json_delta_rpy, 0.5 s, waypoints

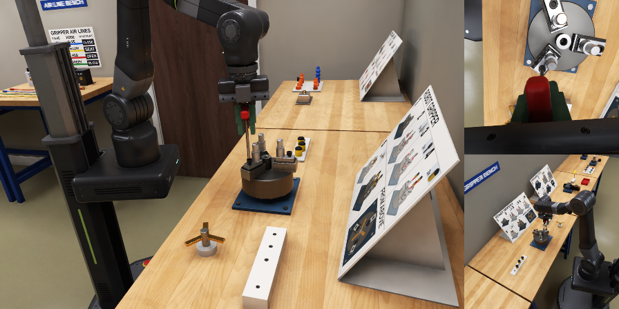R 437 -282 208, 0 0 -100, 100 -1 0, 17. Base. Camera 459 -1055 495, -7 91 -41, 100 4 -8

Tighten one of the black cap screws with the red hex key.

{"arm": {"position": {"x": 1.6, "y": -0.9, "z": 0.4}, "rotation": {"roll": -0.3, "pitch": 0.3, "yaw": 61.7}, "grip": 0.00}, "base": {"forward": 0.0, "left": -0.1, "turn_left": 0.0}}
